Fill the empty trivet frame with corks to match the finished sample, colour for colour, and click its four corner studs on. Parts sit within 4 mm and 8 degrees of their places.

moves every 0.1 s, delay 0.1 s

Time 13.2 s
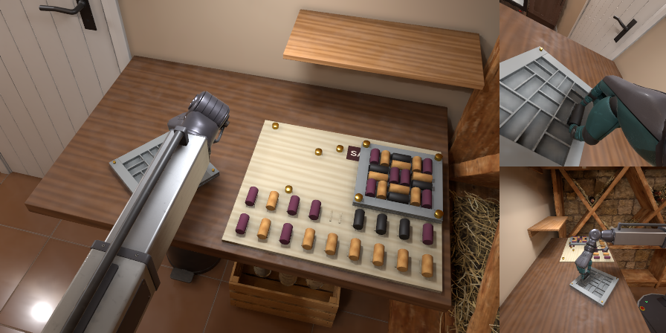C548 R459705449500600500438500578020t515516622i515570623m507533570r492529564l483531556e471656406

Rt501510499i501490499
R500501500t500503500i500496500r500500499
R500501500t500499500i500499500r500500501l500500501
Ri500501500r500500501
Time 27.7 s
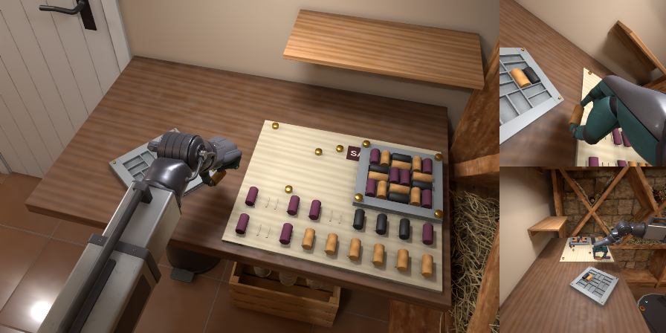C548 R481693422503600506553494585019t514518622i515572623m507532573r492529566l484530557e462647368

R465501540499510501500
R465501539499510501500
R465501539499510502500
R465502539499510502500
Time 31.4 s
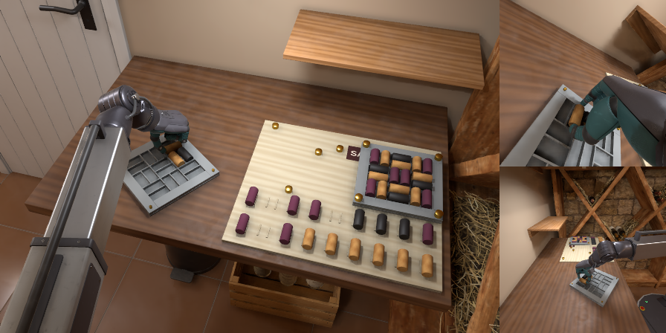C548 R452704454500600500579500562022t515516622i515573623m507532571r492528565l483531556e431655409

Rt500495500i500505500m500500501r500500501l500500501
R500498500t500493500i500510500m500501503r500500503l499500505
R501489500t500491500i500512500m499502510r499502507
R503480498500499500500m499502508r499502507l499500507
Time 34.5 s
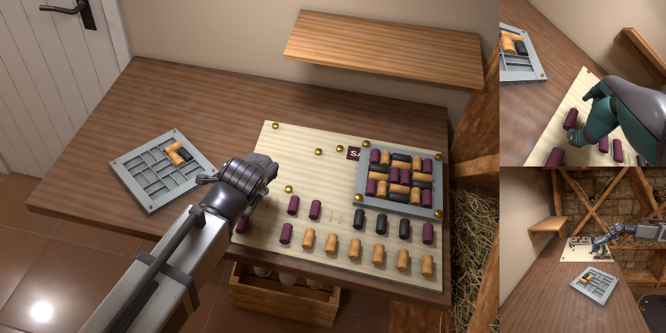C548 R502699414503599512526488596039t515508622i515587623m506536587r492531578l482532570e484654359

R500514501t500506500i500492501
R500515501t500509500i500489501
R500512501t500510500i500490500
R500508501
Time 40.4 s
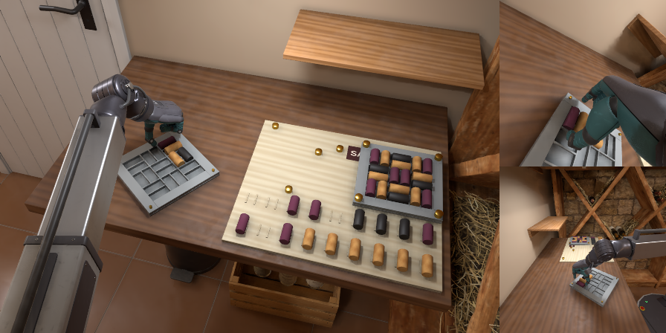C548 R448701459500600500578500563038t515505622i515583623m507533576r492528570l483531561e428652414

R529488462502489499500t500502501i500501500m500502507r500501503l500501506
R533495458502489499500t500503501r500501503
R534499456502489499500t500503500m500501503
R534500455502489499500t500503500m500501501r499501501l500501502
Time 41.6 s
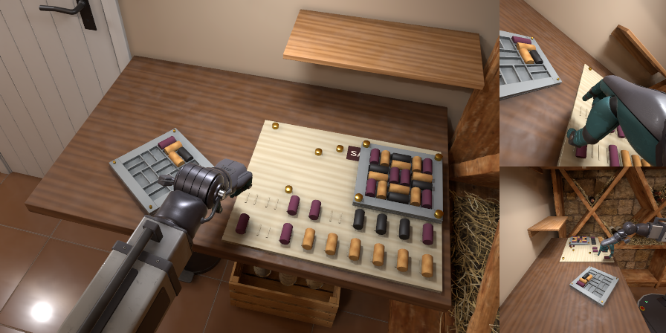C548 R490696404503599510537490592039t515508622i515587623m506537586r491531578l482532570e468651352

R518506477501491499500
R511507486501493499500
R506505494
hold
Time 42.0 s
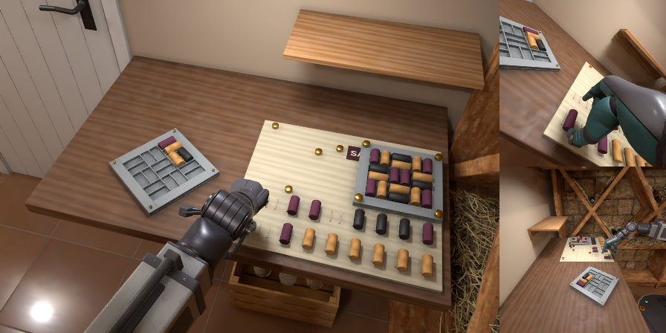C548 R496698395503599512526487596039t515508622i515587623m506537586r491531578l482532570e478653340

hold
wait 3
R499501501
hold
hold
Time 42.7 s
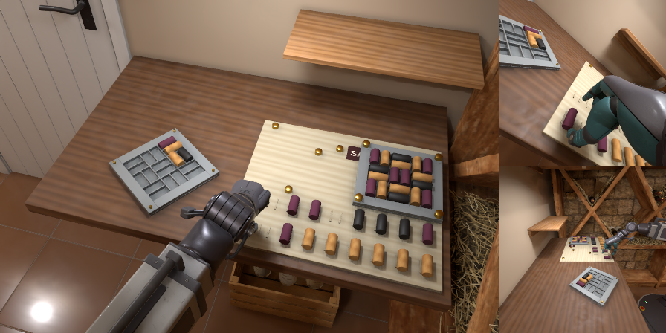C548 R497698394503599512526488596039t515508622i515587623m506537586r491531578l482532570e478653340

hold
R500508502t500501500i500496501
R500515503t500505500i500492501
R500516502t500508500i500489501
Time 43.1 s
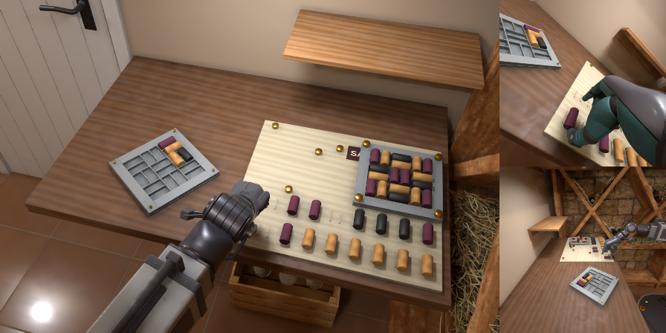C548 R497700395503599512526487596037t515509622i515585623m506537586r491531578l482532570e478654340

R500513501t500509500i500489500
R500509501t500507500
R500505501t500505500
R500502501t500495500i500496500
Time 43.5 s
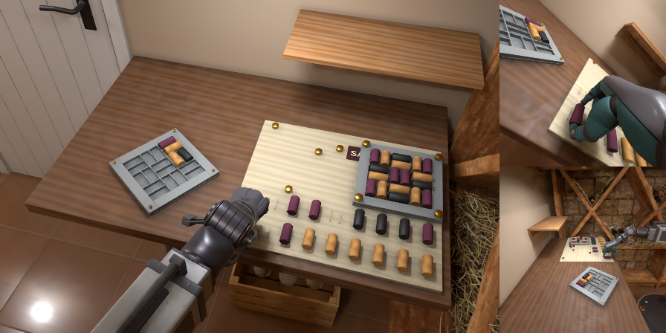C548 R497705395503599512526488596023t515517622i515574623m506537586r491531578l482532570e478659341

Rt500498499i500491499m500499499r500500498l501500499
Rt501504498i501486498m500498496r501499496l501499497
R500499501t501511498i501488498l502499496
R500490501t501512498i501492499m500498496r500499496l502499496
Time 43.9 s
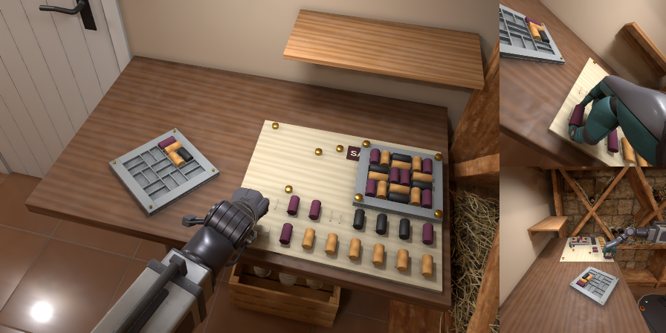C548 R497706395503599512526488596023t515514622i515569623m506536584r491531576l482532568e478659341

R499479502499501500500t500513498i501489499m500498496r500499496l502499496
R492474510498506501500m500498496r500499496l501499496
R485475521498512501500t500511498i502487498m500499496r500499496l501499496
R477482532498515501500t501510498m500499496r500499496l501500496
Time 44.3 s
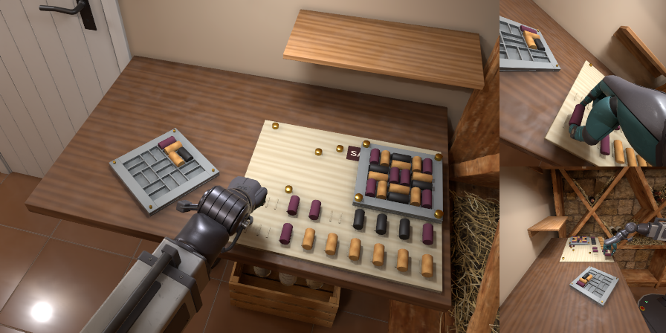C548 R494697398503599510532489594021t515515622i515569623m507533580r492530572l484530563e476653342

R472491539497516502500m500499496r500499496
R470497542497516502500t500510498m500499496r500499496l500500498
R470500542497515502500m500499496r500499496l500500498
R469501542498515502500m500499496r500500496
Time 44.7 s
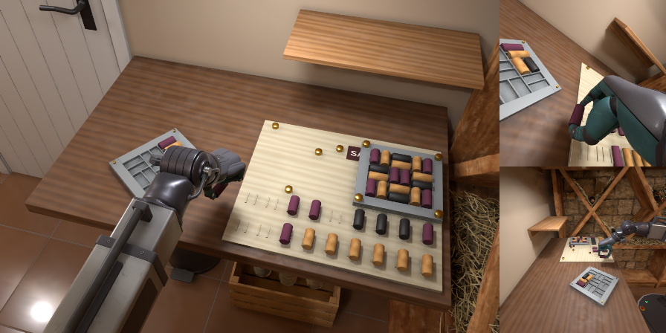C548 R483693413502600506553494585021t515515622i516569623m507532575r492528568l484530559e463648359

R470503542498515501500
R473506537498515501500m500500497r500500497l500501499
R477508531498515502500
R485509521498512502500
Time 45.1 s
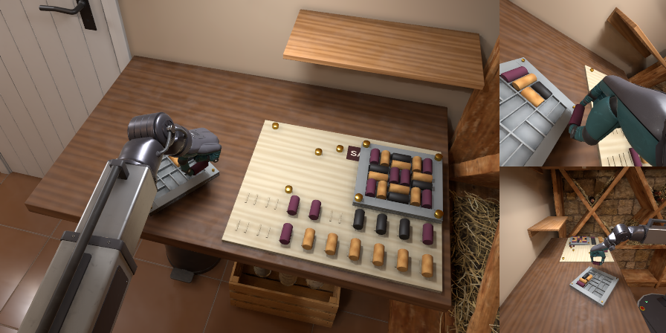C548 R471695430501600502571498571020t515515622i516569623m507532571r492528566l483531557e450647380

R492509512499508501500m500501499r500501498
R497506505499504500500
R499503502
R500501501500500500500
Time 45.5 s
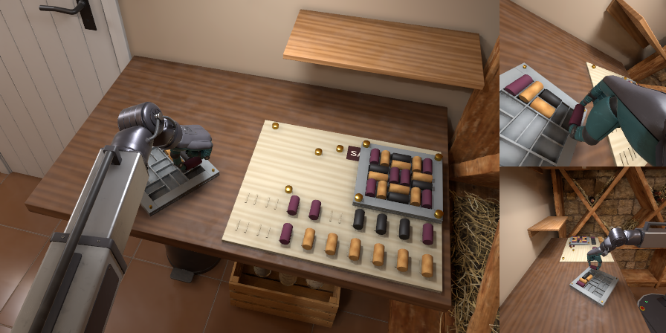C548 R467698434500600500578500563021t515515622i516569623m507533570r492529564l483531556e444649389

R501500500
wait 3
R501500500
hold
hold
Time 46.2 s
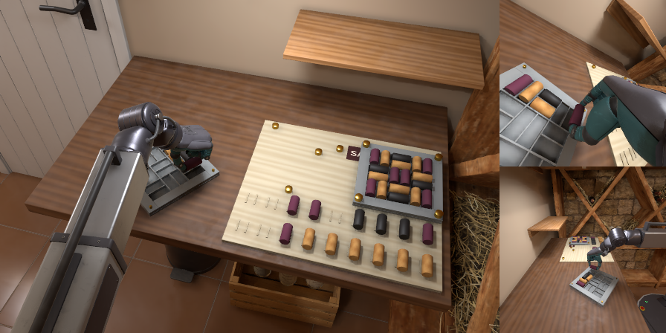C548 R467698434500600500578500563021t515515622i516569623m507533570r492529564l483531556e444650389

hold
R501507501500501500500
R502513501
R501515501
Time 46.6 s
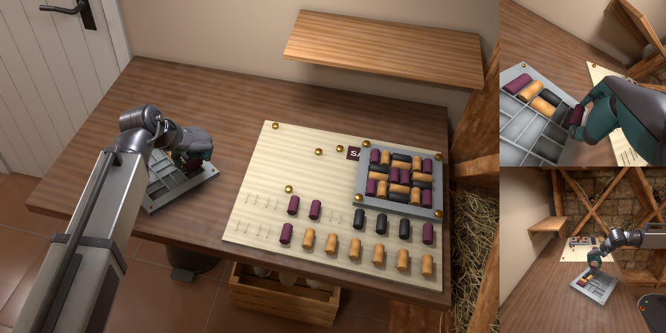C548 R468700434500600500578500562021t515515622i516569623m507533570r492529564l483531556e444650389

R501513501
R500510500
R500506500
R500503500
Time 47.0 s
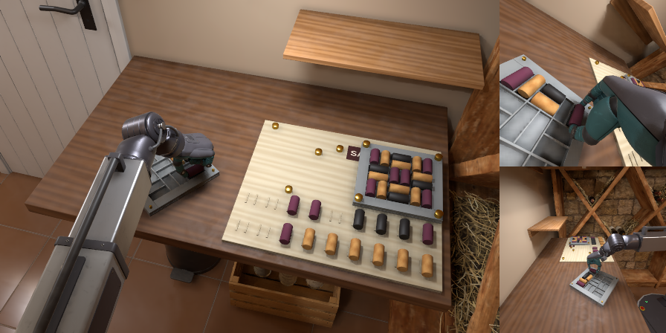C548 R468704434500600500578500562021t515515622i516569623m507533570r492529564l483531556e444655389

hold
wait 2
Rt500505499i500494499
R500501501t500499500i500499500r500500501
Ri500501500r500500501
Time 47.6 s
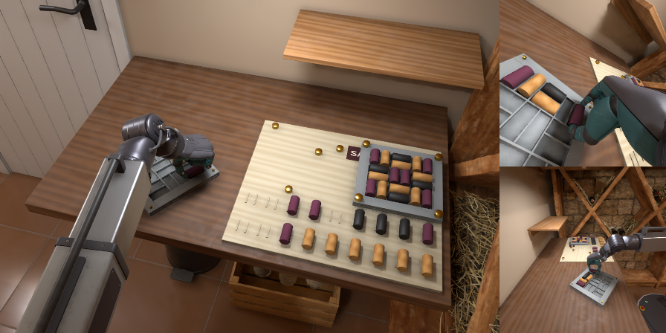C548 R468705434500600500578500562021t515515622i515570623m507533570r492529564l483531556e444656389

Rt500499500r500500499
Rt500499500i500501500r500500499
Rt500499500
Rt500495500i500505500m500500501r500500501
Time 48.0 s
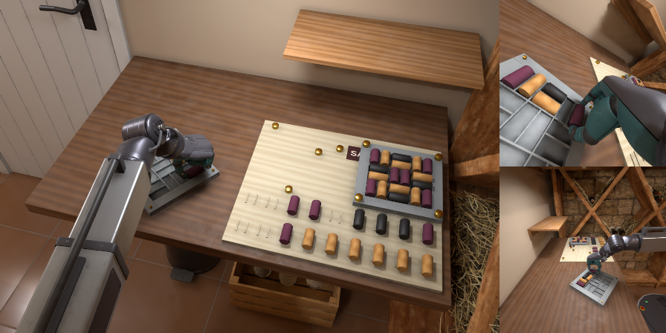C548 R468705434500600500578500562024t515513622i515572623m507533570r492529565l483531556e444656389

R501498500t500493500i500511500m500502505r500500503l500500502
R501490500t500491500i500514500m500501510r500499506l499500507
R503481499t500495500m500502512r499501509l499501511
R514478490500495500500t500499500r499502508l499501510
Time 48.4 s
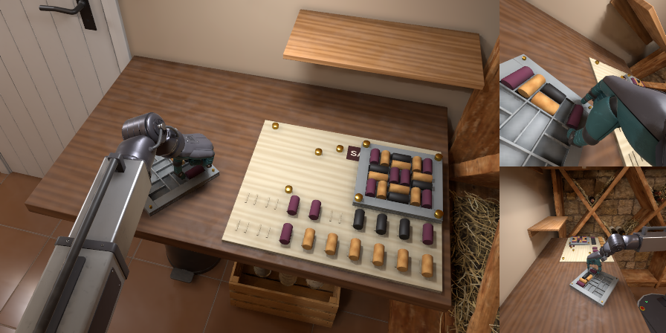C548 R468704434500600500578500562036t515506622i515581623m507534575r492529568l483531559e444655389

R528481479501491499500t500502500m499502507r499501504l500500506
R539488471502489499500t500503500r500501502l500500504
R543495468502489499500t500503500m500501503r500501502l500501502
R545499466502489499500m500501502l500501502
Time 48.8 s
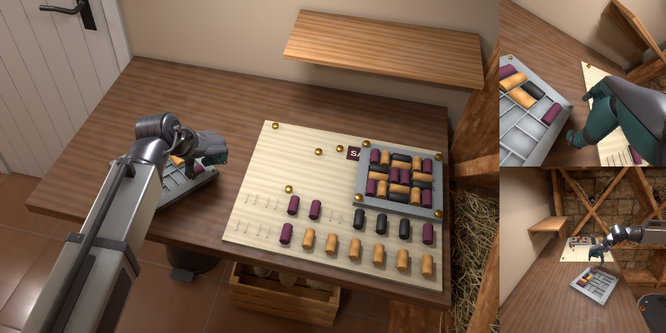C548 R476696428501600501573498569040t515505622i515586623m506535584r492530576l482531568e454648379

R546500465502489499500l500501502
R545500466502489499500
R545500466502489498500
R546500466502488498500
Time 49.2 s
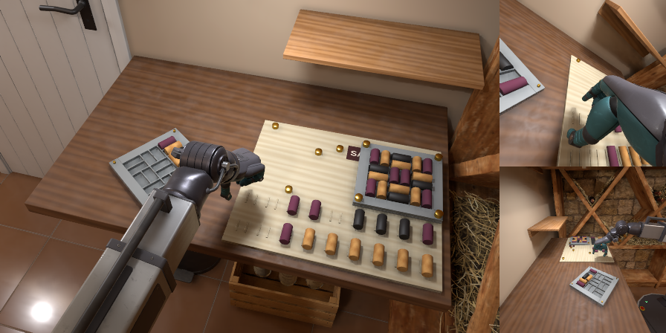C548 R495696414502600504560495580039t515508622i516586623m506536587r492531578l482532570e473649362

R546500466502488499500
R545501466502489499500
R544502467501489498500
R540504470501489498500
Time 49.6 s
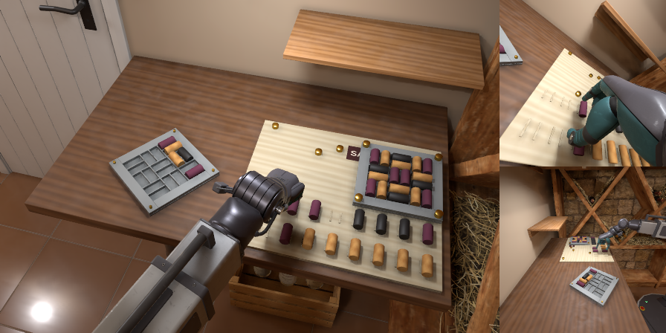C548 R516696397502600509543491590038t515508622i516586623m506536587r492531578l482532570e492650346

R534505475502489499500
R525507482501491499500
R515508490500494499500
R506506496500497499500
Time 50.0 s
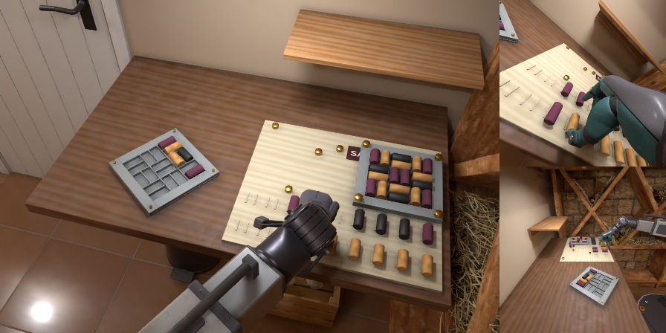C548 R531698386503599512528488595038t515508622i516586623m506536587r492531578l482532570e507653336

hold
hold
hold
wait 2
R499500501
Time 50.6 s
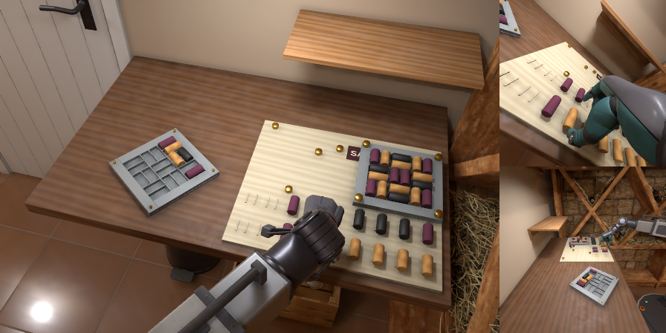C548 R533699385503599512526488596038t515508622i516586623m506536587r492531578l482532570e509654335

hold
hold
hold
R500508502t500502500i499496500
R500515502t500505500i499492500
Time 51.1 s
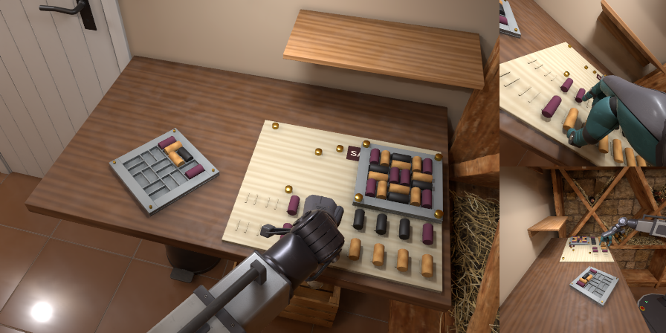C548 R533699385503599512526488596038t515508622i516586623m506536587r492531578l482532570e509654335

R500515502t500509500i500490500
R500511501t500509500i500489500
R499508501t500507500i500489500
R499505501t500505500i500489500
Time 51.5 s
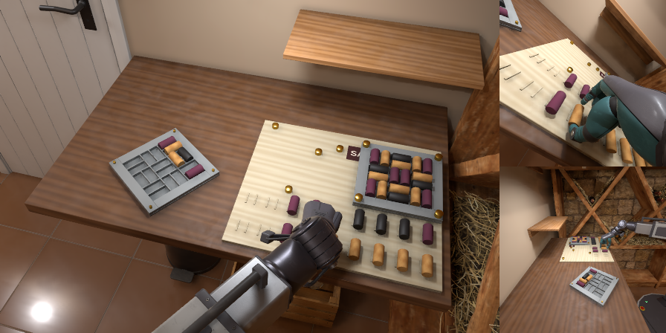C548 R533705385503599512526488596024t515517622i515575623m506536587r492531578l482532570e509658335

R500502501t500496500i500499500
Rt501501499i501496500m500499498r500500498l501500499
Rt501508498i502492499m500498496r500499496l501499496
R500499500t501511498i501491499m500498496l502499496
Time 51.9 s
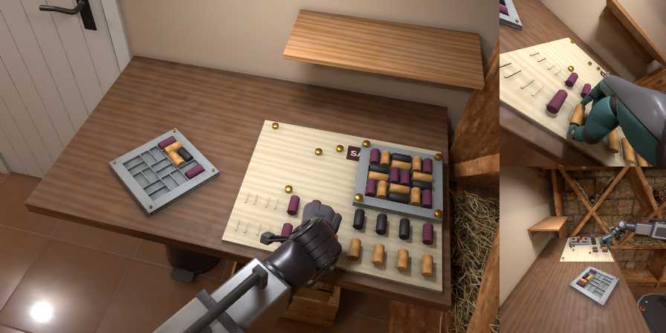C548 R533706385503599512526488596025t515515622i515572623m506536587r492531578l482532570e509659335

R499490501t501513498i501488498m500498496r500499496l502499496
R498479502500501500500t501516497i501486498m500498496r500499496l502500496
R489473509499504501500m500498496r500499496l501499496
R478473518499508501500m500499496r500499496l501499496
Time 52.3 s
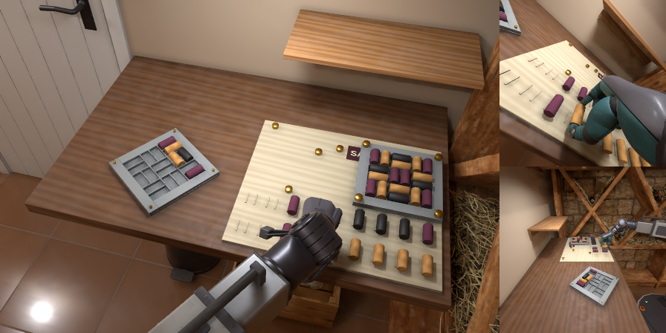C548 R532700386503599512527488596021t515516622i515571623m506534581r492530573l484531564e509656335

R467482527498510501500t500514498m501499496r500499496l500499496
R460491532498510501500m501499496r500499496
R457497535498509501500m500499496r500499496l500500498
R456499535499509501500m500499496r500499496l500501498
